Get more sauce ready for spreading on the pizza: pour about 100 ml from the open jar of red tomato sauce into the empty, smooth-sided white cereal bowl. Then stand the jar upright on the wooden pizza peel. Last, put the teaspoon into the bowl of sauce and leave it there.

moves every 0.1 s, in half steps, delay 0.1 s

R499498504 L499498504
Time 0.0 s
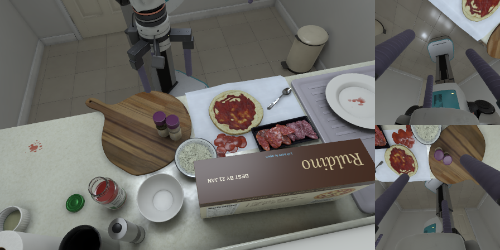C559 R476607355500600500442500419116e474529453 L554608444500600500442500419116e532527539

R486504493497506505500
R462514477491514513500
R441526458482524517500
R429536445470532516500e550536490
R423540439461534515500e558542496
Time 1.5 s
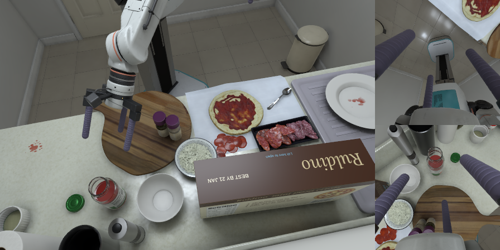C559 R434634321467569436415449489116e492546443 L554608444500600500442500419116e532527539

R478520490481506499500
R478520490481506499500
R480522491481504497500
R483522493480502494500e389454450
R484520494480502494500e422482455
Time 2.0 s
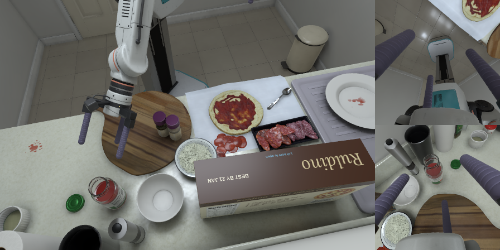C559 R428642318465557425413451503116e468534432 L553608444500600500442500419116e532527539

R489518495480504494500e450502457
R489520495478504493500e470512458
R487526494475504490500e482524452
R483536493470504484500e494540441
R483544493464502478500e510558435
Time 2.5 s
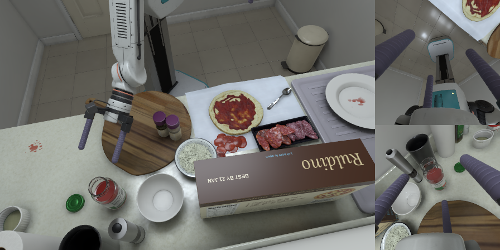C559 R425649316467543416409461516116e460538420 L554608444500600500442500418116e532527539

R485554490466498472500e491564424
R488562485473494465500
R492554483483490467500
R497538483495488475500
R499518490500490486500
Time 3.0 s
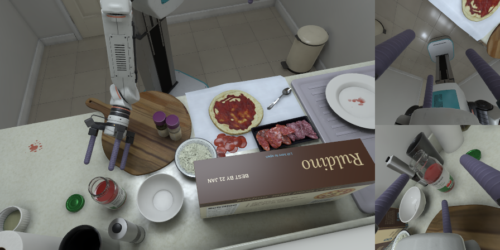C559 R423664310483534407402492516116e449551403 L553608444500600500442500419116e532527539

R501504498502494494500
hold
hold
hold
R498496503
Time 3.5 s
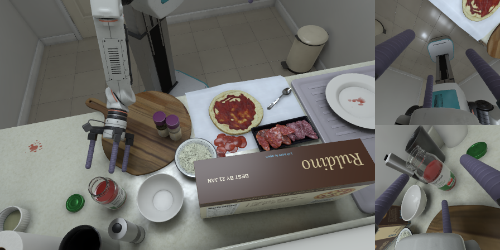C559 R423665310485534407401493514116e446551402 L554608444500600500442500418116e532527539

R498498496
R494502477
R492510454499500502500
R490520436
R488526429
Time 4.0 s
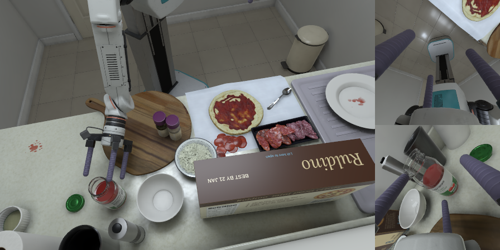C559 R421668298484534407401493514116e444556398 L554608444500600500442500419116e532527539

R488520439
R491512453
R493508467
R494506477
R498502489
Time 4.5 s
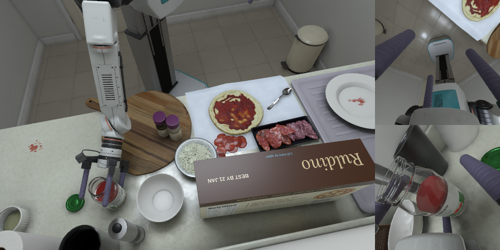C559 R419672287484534407401493514116e441564392 L554608444500600500442500419116e532527540

hold
hold
R498496503500500500460
R498496503500500500460
R499496504500500500460
R501496503
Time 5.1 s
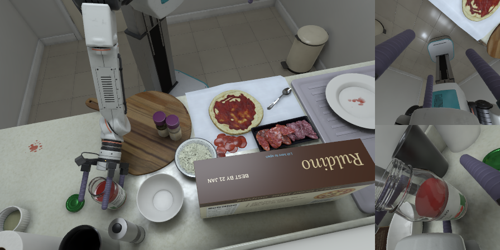C559 R419673287484534407401492514100e440564392 L554608444500600500442500419116e532527539

R501496503500500500490
R499496502500500500490
R499496502500500500490
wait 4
R503476502
R506454502499500502500
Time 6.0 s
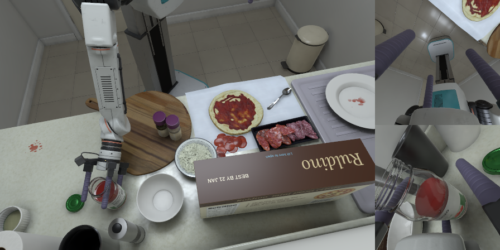C559 R419672286485535407401492514099e441563393 L554608444500600500442500419116e532527539

R516434501499496509500
R525428502500492517500
R528438502503490524500e541476525
R526456501504490529500e545490518
R526468498505488532500e553500514
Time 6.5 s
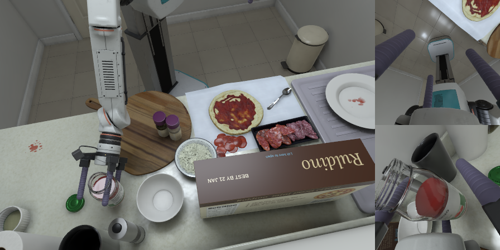C559 R425658286485534407403477507099e450555400 L554608444500600500442500419116e532527540

R529472496505488532500e556506514
R533476498504488529500e556510514
R533480501504488529500e558514515
R533484501505488532500
R533488501505488532500
